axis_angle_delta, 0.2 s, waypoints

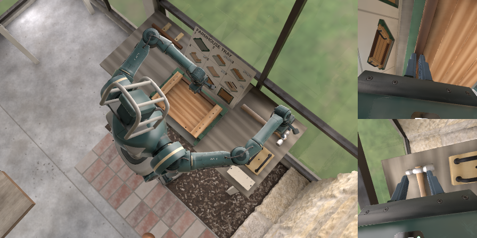R 629 -436 113, 9 -37 -93, -98 -20 -2, 44. L 430 54 67, 1 -3 -100, -99 -17 -1, 7. Base. Camera 24 -462 1744, 12 26 -96, 80 -60 -6

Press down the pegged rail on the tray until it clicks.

right position: -0.1 0.0 0.1; rotation: -0.81 -0.58 -0.05 0.1
left position: 0.0 0.0 0.3; rotation: -0.70 -0.72 -0.06 0.4; gripper: 2.6
